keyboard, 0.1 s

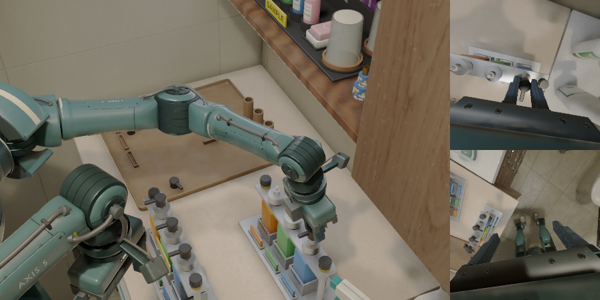R -161 710 472, 0 100 0, -39 0 -92, 110. L 156 885 737, 19 98 8, 42 -1 -91, 23. Base. Camera 1063, -1 67 74, 100 2 0

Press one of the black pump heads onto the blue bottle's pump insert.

L> f1 x9
